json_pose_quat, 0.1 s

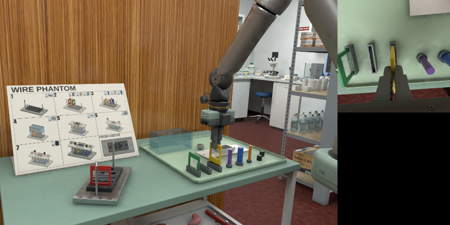R 374 -247 952, 0 0 -100, -94 -34 0, 4. Base. Camera 739 643 1242, -21 -96 -19, -98 21 4
{"arm": {"position": [0.374, -0.247, 0.952], "rotation": [0.000, 0.820, -0.573, 0.002], "gripper": 0.004}, "base": [0.000, 0.000, 0.000]}

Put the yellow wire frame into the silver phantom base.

{"arm": {"position": [0.380, -0.246, 0.997], "rotation": [0.000, 0.822, -0.569, 0.002], "gripper": 0.000}}
